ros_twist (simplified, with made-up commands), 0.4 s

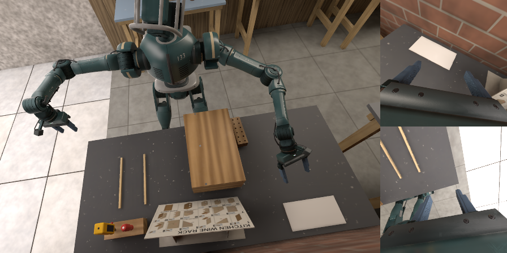R 377 -525 310, 1 1 -100, -1 -100 -1, 59. L 665 524 196, 71 26 -65, 35 -94 2, 105. Base. Camera 868 106 1105, -48 -4 -87, 7 99 -8

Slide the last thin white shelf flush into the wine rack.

right_twist: {linear: {x: 0.000, y: 0.000, z: 0.000}, angular: {x: 0.00, y: 0.00, z: 0.00}}
right_gripper: {position: 0.059}
left_twist: {linear: {x: 0.000, y: 0.000, z: 0.000}, angular: {x: 0.00, y: 0.00, z: 0.00}}
left_gripper: {position: 0.105}
cmd_vel: {linear: {x: -0.001, y: 0.173}, angular: {z: -0.170}}
